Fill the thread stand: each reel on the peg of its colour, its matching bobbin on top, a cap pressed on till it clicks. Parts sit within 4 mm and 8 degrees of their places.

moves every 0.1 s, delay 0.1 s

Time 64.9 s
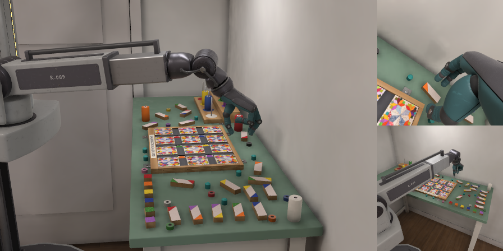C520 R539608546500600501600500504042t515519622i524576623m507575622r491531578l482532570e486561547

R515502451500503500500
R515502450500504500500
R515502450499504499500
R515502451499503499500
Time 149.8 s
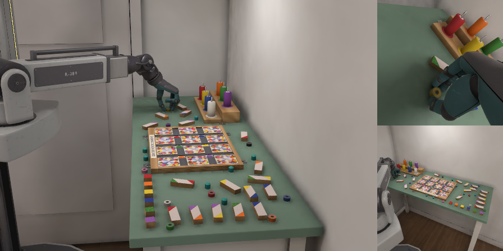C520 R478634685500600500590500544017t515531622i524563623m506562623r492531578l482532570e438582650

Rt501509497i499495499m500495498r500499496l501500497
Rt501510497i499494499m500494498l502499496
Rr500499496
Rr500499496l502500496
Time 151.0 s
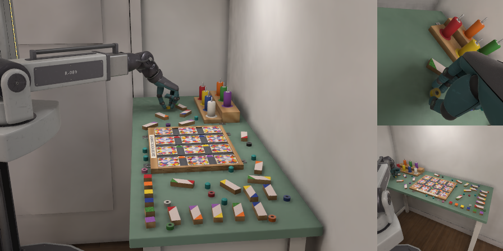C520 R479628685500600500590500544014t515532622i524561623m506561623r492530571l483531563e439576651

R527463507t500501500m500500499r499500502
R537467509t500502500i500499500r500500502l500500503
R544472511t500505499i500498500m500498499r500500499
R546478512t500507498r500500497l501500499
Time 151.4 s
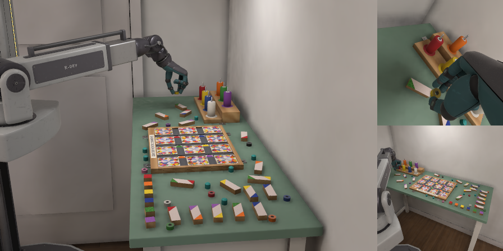C520 R489614688500600500590500544015t515531622i523561623m506561622r491530574l482531565e448566654

R547482512i500497499m500496499r500499496l501500497
R546485511r500499496
R539492509t500504498r500499496
R528499507t501508498i499496500m499495499l501500499
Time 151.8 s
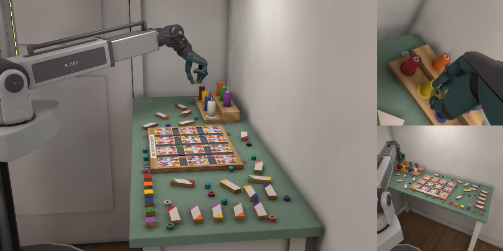C520 R512605695499600500590501545013t515533622i524561622m507561623r492530571l483531563e472558663

R514501503t501510497i499495499m499495498r500499496l501500498
R504500500r500499496l501500497
Rt501509497m500495498r500499496l501500497
Rt500507498i500497499m500496499r500500496
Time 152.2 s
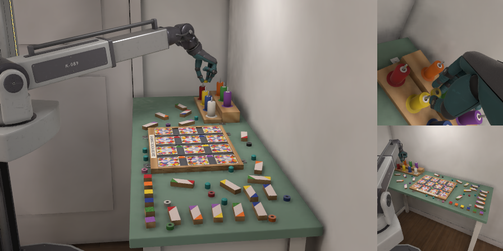C520 R517605696500600500590500544012t515533622i524560622m506560623r492529568l483531560e475558664

R500501499t500506498
R501504498m500497499r500501498l501500501
R501507498t500505499
R501508499r500501500l501500502
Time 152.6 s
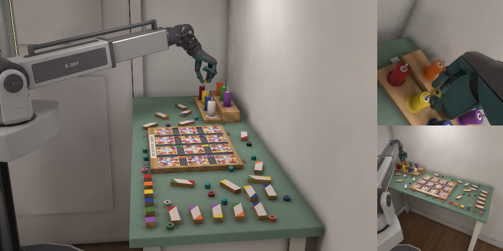C520 R517606696500600500590500544012t515533622i524560622m506560623r492529566l483531558e475559664

R501508499
R501509499
R501509499t500505498i499498500r499500500l500500502
R500509499t500504498r499500501l500500503
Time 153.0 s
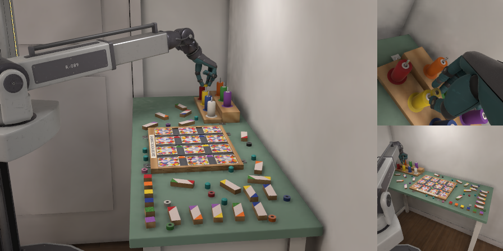C520 R517611696500600500590500544013t515533622i524560622m506560623r492529567l483531559e475564663

R500508499
R501507499t500503499m501498499r500500502l501501503
R501506499t500502500i500499500r500500502l501501504
Rt500502500m500499500r500501502
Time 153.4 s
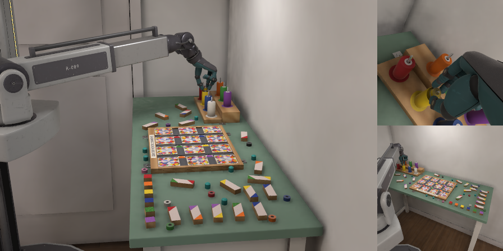C520 R517614696500600500590500544013t515532622i524560622m506560623r492529569l483531561e475566663

Rt500502500r500501502l500500504
Rr500501502l500500504
Rr500500502
Rt500501500m501500500
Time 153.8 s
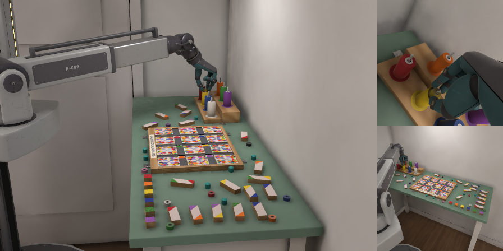C520 R517615696500600500590500544014t515532622i524561623m506560623r492530573l482531565e475566663

Ri499500500m501500500r500500499l500500499
Rt500499500i500501500m500501500
hold
Rt500499500i500501500m499501500
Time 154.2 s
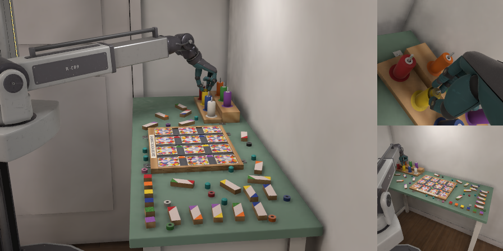C520 R517615696500600500590500544015t515531623i524561623m506561623r492530573l482531565e475566663

Rt500499500i500501500m500502500
Rt500497500i500504500m500504500
Rt500494500i500507500m500509500r500500501l500500501
Rt500495500m500510500r500500503l500501502
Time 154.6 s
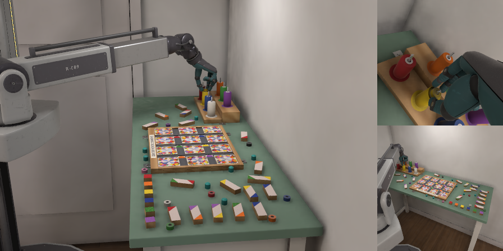C520 R517615696500600500590500544019t515529622i524564623m506563623r492531573l482531565e475567663

Rt500498499m500508500r499501503l500501504
Rm500502500r499501503l500501505
Rm500498500r499501502
Rl500501502
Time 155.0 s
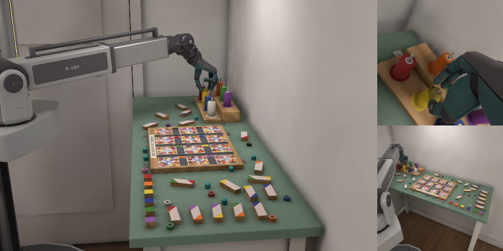C520 R517615696500600500590500544029t515526622i524569623m506571623r491531577l482532569e475567663

Rr500500501
hold
Rl501500501
hold
R500498499t500499500
R500490498
R501480496
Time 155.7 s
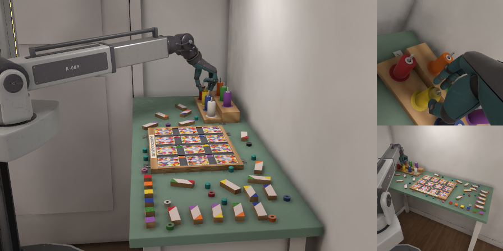C520 R517615696500600500590500544028t515526621i524569623m506569623r491532579l482532570e475566663

R501474484
R500473470500501500500
R500482458
R500492451500501500500
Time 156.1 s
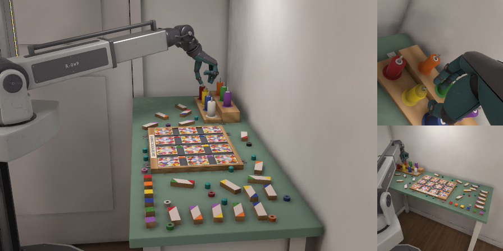C520 R517603687500600500590500544029t515525622i524569623m506569623r491532579l482532570e474557653

R500499448
R500502448500501500500
R500504449500502501500
R500505448
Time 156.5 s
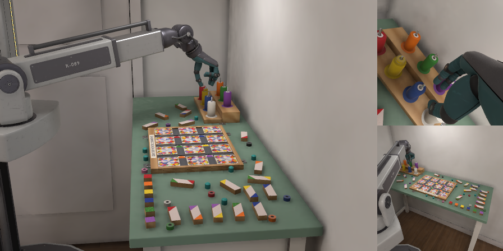C520 R517603667501600501590499543029t515525622i524569623m506569623r491532579l482532570e472557638

R500505448499501500500
R499504448499501500500
R499504448
R500505449500502500500
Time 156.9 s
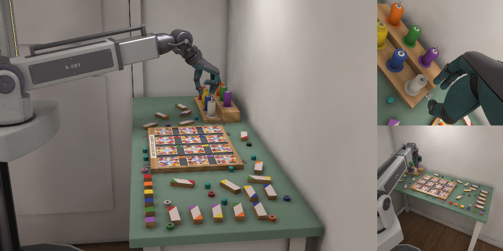C520 R516605644500600500591500541029t515525622i524569623m506569623r491532579l482532570e470559618

R500505449
R500505448
R500505448499501501500
R500505448499502501500
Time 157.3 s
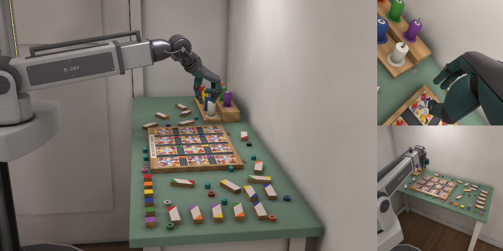C520 R516608619500600501592499539029t515525622i524569623m506569623r491532579l482532570e468561595

R499505448
R499505448500501500500
R500505448500502500500
R500504449
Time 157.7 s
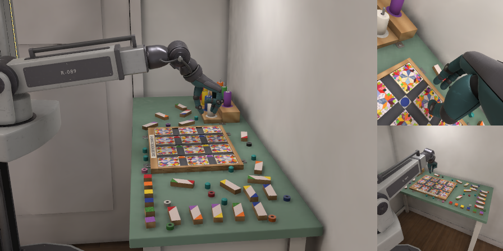C520 R516610598500600501593500538029t515525622i524569623m506569623r491532579l482532570e467563581

R500504448499501500500
R500505448499501500500
R499505449
R499505449500502500500
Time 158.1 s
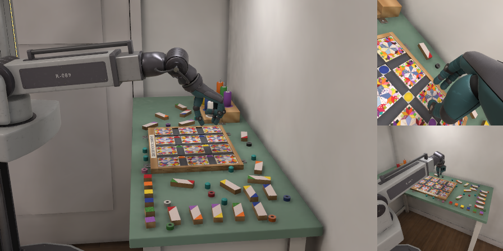C520 R516612573500600500593500536029t515525622i524569623m506569623r491532579l482532570e466565558

R500505449
R500505448
R500505448499501501500
R500505448499502501500
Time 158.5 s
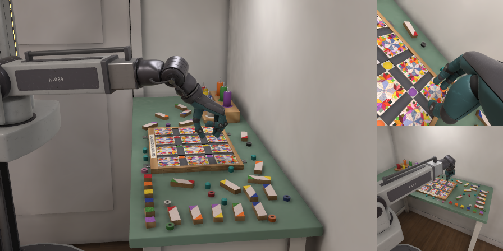C520 R515614550500600501594499534029t515525622i524569623m506569623r491532579l482532570e466567540

R500505448499502500500
R499505449
R499506449500501500500
R500507449500502500500
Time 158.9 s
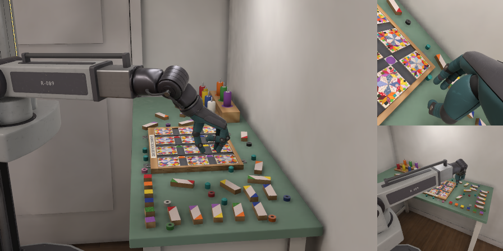C520 R515616527500600500595500532029t515525622i524569623m506569623r491532579l482532570e467569521

R500510451
R500513454499501500500
R500516466
R500517480
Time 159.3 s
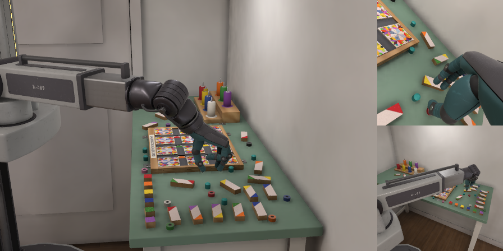C520 R515621506500600500595499530029t515525622i524569623m506569623r491532579l482532570e468573505

R500511490
hold
hold
hold
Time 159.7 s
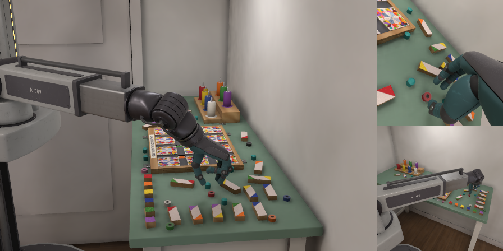C520 R515625502500600500595500530029t515525622i524569623m506569623r491532579l482532570e468576503

hold
hold
R501501501
hold
hold
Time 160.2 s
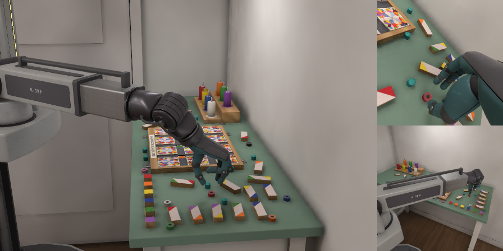C520 R515625503500600500595500530029t515525622i524569623m506569623r491532579l482532570e468576504

hold
R501510499
R501520499
R500520499500501501500
R500515499
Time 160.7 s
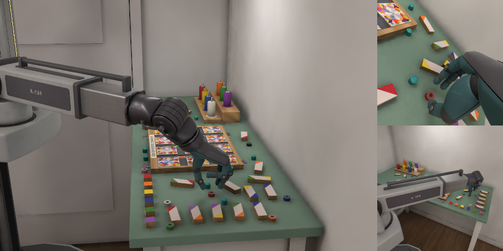C520 R515631503500600500595500530029t515525622i524569623m506569623r491532579l482532570e468581503

R501507500500500500500
R501502500
hold
R500500500
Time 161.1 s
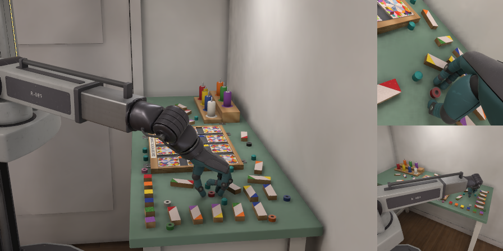C520 R515634503500600500595500530029t515525622i524569623m506569623r491532579l482532570e468583503

Rt500501500m500499500
Rt500504500i500496500m500495500
hold
Rt500504500i500496500m501495500
Rt500503500i500496500m501496500
Rt500503500i500496500
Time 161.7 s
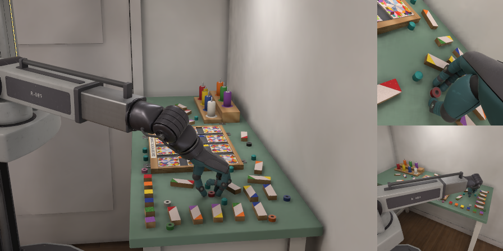C520 R515634503500600500595500530020t515530621i524565623m506564623r491532579l482532570e468583503

Rt500503501
Rt500501500i499499500m500499500
Rt501506498i499497499m499496498r500499497l501500498
Rt501509496i499495499m499495498r500499496l501499496
